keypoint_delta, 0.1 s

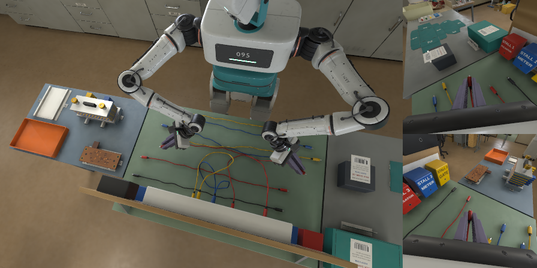R -288 997 331, -70 71 -11, -15 0 99, 13. L 317 975 192, 56 71 -43, -61 0 -79, 13. Base. Camera 1096, -10 93 36, 99 11 0

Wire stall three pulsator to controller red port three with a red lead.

R504471502506500490505500464 L501460516489500492479499469 B500500500
